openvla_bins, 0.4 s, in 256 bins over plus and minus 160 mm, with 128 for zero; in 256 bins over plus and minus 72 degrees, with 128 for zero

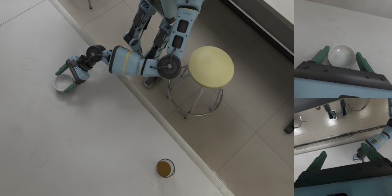R -139 -485 815, -6 34 94, 66 72 -22, 110. L -374 -72 1032, -79 55 28, -49 -83 27, 84. Camera 1919, 6 -34 -94

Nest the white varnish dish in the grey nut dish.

128 128 128 128 128 128 255 128 128 128 128 128 128 242
